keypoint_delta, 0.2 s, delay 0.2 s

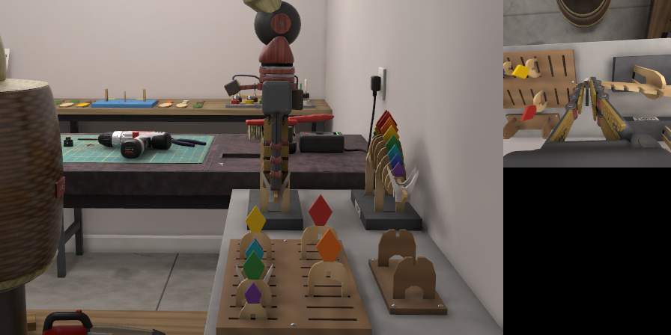R 45 279 1327, 0 100 -3, 2 3 100, 13. Camera 382, 0 19 98, 100 0 0

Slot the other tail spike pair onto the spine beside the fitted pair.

R499437495499500501499500501
